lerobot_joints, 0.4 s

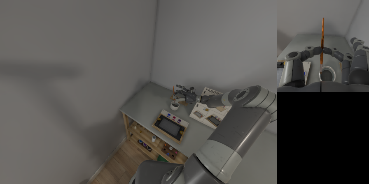R joints 45 48 18 94 44 84 -72, 687 -78 197, 46 84 -27, 88 -48 0, 0, tips 0 -15 158, 30 95 176, 0 9 160, -30 96 176. Torso joints 732. Base. Camera 23 166 807, 73 9 -68, 12 -99 0
{"j1.pos": 44.9, "j2.pos": 48.4, "j3.pos": 17.6, "j4.pos": 94.1, "j5.pos": 43.6, "j6.pos": 83.9, "j7.pos": -71.8, "grip.pos": 0, "thumb_x.pos": 0.0, "thumb_y.pos": -14.8, "thumb_z.pos": 158.0, "index_x.pos": 30.3, "index_y.pos": 95.2, "index_z.pos": 175.8, "middle_x.pos": 0.0, "middle_y.pos": 8.7, "middle_z.pos": 160.4, "ring_x.pos": -30.3, "ring_y.pos": 95.7, "ring_z.pos": 176.2, "t1.pos": 732.0, "forward.pos": 0.0, "left.pos": 0.0, "turn_left.pos": 0.0}

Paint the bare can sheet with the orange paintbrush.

{"j1.pos": 47.5, "j2.pos": 44.7, "j3.pos": 19.7, "j4.pos": 106.3, "j5.pos": 41.4, "j6.pos": 83.9, "j7.pos": -79.4, "grip.pos": 0, "thumb_x.pos": 0.0, "thumb_y.pos": -9.6, "thumb_z.pos": 154.9, "index_x.pos": 30.3, "index_y.pos": 95.4, "index_z.pos": 175.6, "middle_x.pos": 0.0, "middle_y.pos": 0.2, "middle_z.pos": 155.3, "ring_x.pos": -30.3, "ring_y.pos": 96.3, "ring_z.pos": 175.5, "t1.pos": 732.0, "forward.pos": 0.0, "left.pos": 0.0, "turn_left.pos": 0.0}
